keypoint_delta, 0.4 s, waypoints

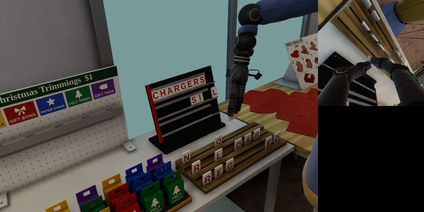R 259 475 911, -21 95 -24, -16 -27 -95, 22, tips 0 -10 175, 15 8 177, -15 62 178. Camera 627, -4 43 90, 100 9 0

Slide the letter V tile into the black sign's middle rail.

R541473658499490455502492486t500511495i500484492m500500500
